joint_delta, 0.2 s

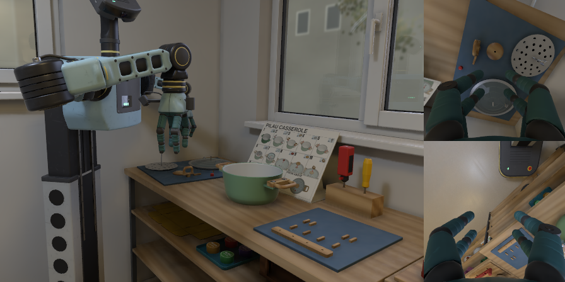R joints 72 77 -59 131 -84 103 143, 354 -278 290, 0 0 -100, 0 100 0, 65, tips 19 -41 131, 19 40 131, -19 40 131, -19 -40 131. L joints 80 139 -92 132 -90 78 145, 178 502 202, 0 0 -100, -88 47 -1, 34, tips 19 25 131, 19 -25 131, -19 -25 131, -19 25 131. Torso joints 743. Base. Camera 602 -1122 446, -17 97 -16, 98 18 1

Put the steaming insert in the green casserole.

R500500500500499500500500t500500500i500500500m500500500r500500500 L473575452459501443506499t500500500i500500500m500500500r500500500 B500500500
